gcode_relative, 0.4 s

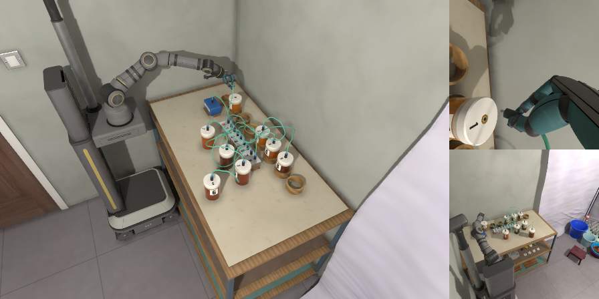R 730 -73 207, 30 -42 -85, 88 46 8, 2, tips 16 28 105, 13 48 107, 5 38 52. Base. Camera 58 -1353 1187, 30 61 -73, 90 -43 0

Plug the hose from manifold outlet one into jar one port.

G91 G1 X9.5 Y-11.7 Z-15.0 A-7.6 B-0.3 C-5.4 S0.0
